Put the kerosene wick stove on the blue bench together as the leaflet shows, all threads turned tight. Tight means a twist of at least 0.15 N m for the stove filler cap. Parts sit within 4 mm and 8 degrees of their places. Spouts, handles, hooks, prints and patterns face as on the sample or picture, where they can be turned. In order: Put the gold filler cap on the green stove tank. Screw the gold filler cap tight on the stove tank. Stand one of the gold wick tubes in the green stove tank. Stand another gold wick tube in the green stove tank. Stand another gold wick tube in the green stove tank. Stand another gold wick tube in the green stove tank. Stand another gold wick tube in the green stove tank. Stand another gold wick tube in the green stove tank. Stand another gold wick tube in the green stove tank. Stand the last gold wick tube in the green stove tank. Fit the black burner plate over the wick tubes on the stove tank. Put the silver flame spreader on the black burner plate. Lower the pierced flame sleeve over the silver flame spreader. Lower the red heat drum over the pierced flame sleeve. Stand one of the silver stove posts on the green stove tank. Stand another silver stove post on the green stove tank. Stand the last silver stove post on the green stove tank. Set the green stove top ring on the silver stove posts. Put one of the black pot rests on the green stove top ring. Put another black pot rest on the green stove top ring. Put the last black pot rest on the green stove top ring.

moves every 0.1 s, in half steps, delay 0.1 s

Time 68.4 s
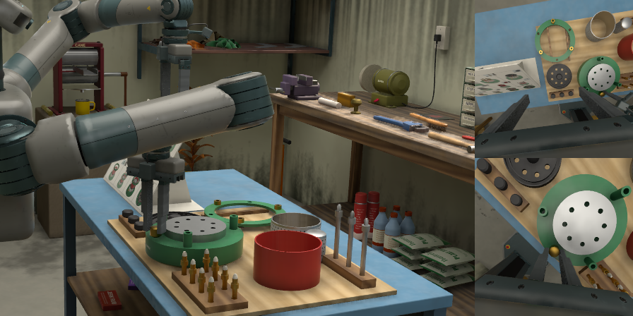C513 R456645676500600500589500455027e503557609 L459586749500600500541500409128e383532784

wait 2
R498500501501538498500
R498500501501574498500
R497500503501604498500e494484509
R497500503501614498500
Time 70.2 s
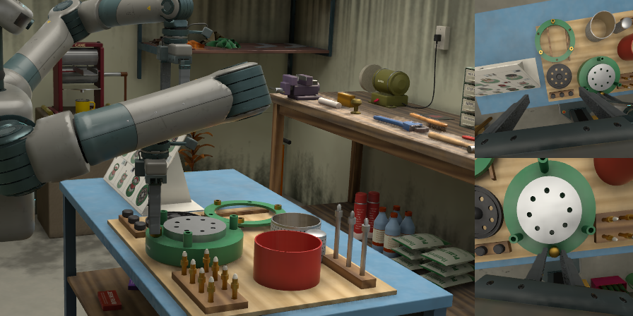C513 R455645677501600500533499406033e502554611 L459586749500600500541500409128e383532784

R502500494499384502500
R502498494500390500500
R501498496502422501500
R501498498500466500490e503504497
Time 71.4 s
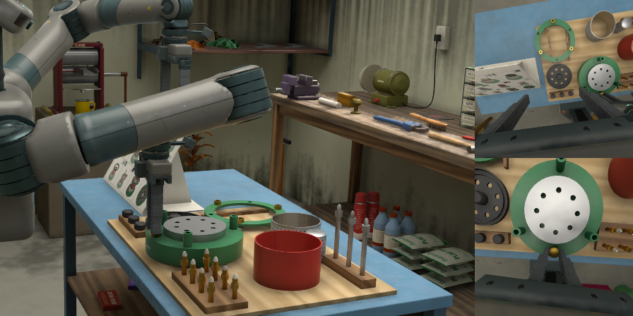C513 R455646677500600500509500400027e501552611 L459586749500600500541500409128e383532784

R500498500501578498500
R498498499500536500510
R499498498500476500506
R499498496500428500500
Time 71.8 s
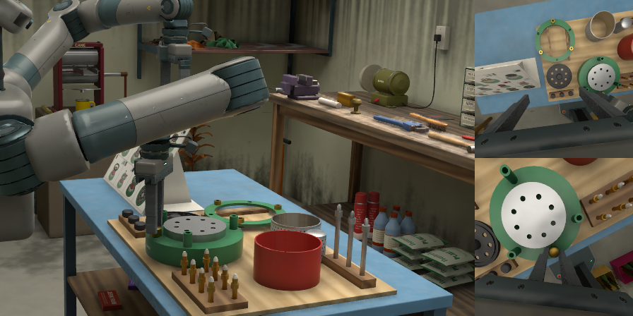C513 R455646677500600499477500403035e500550612 L459586749500600500541500409128e383532784

R500500494500398500500e510522492
R500500492500388500500
R500498492500386500500
R500498494500384500500e509522490
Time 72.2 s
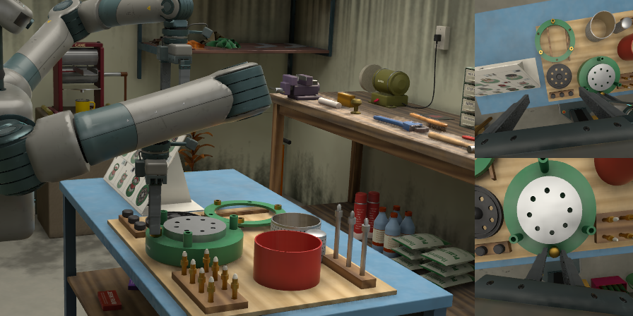C513 R455646677501600500533499406033e502554611 L459586749500600500541500409128e383532784

R501498496500384500500
R503500497500390500500
R501500496500422500500
R501498496500466500490
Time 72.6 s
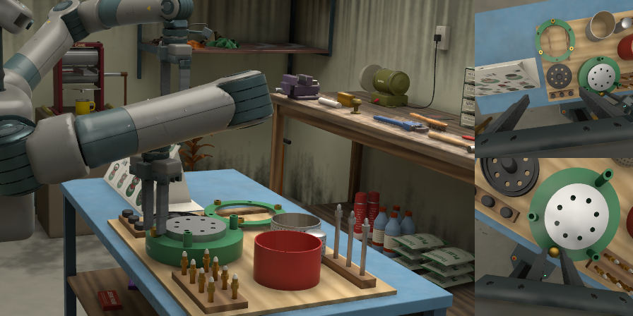C513 R456646676500600500584500446033e503558609 L459586749500600500541500409128e383532784

R499498498500524500500e498492501
R496498499500572500500
R496498499500602500500
R496498501500612500495e494482507
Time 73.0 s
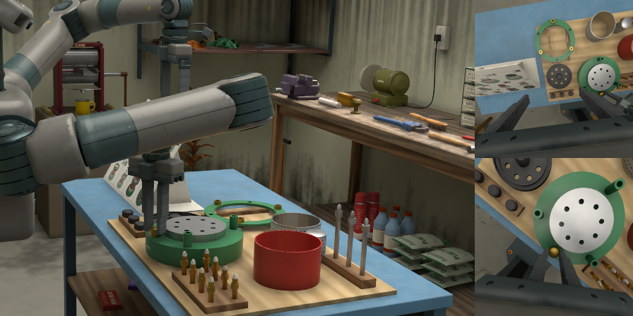C513 R456646676500600500575500434027e503556610 L459586749500600500541500409128e383532784

R498498501501614498500
R498498501501616498500
R498498501501616498500e492480508
R498498501500610500500
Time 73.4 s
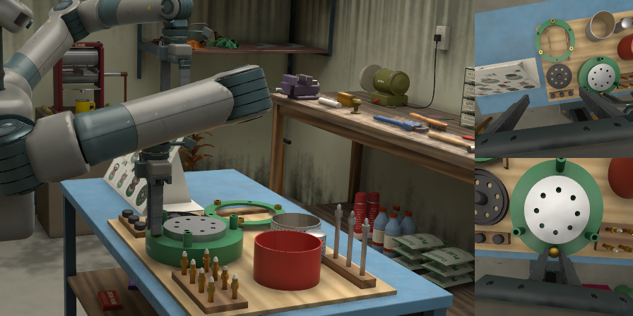C513 R455646677501600500517500402027e501553611 L459586749500600500541500409128e383532784

R498498499500578500500
R498498499500536500510
R499498498500476500506
R499498496500428500500e505512495
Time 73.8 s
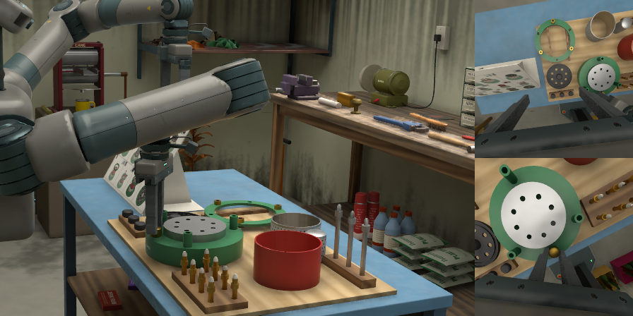C513 R455646677501600500480500402033e501551612 L459586749500600500541500409128e383532784

R500498494500398500500
R500498492500388500500
R500498492500386500500
R502500494500384500500e508522492
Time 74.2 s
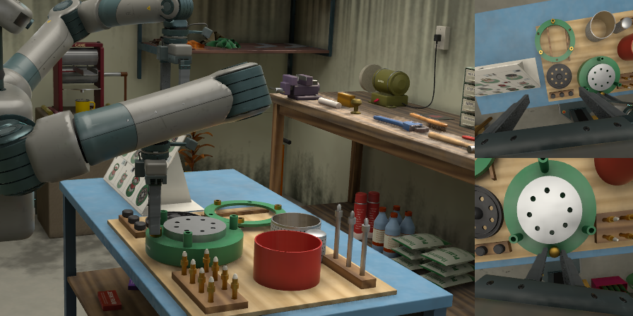C513 R455646677501600500533500406033e502554610 L459586749500600500541500409128e383532784

R501498496500384500500
R503498497500390500500
R501498496500422500500
R501500496500464500490
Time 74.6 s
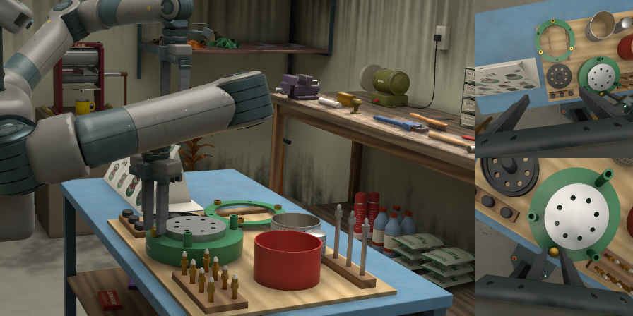C513 R456646676500600500584500446033e503558609 L459586749500600500541500409128e383532784

R499500498500524500500e498494501
R496500499500572500500
R496500499500602500500
R496500499500612500495
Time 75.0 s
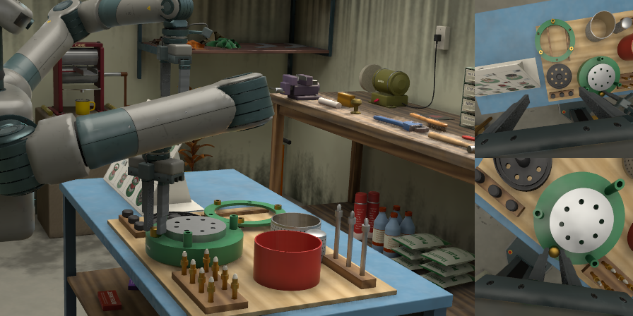C513 R456646676500600500575500434027e503556610 L459586749500600500541500409128e383532784

R496500501500616500500e491478510
R498500501498616499500
R498500501498616499500
R498500501499610498500
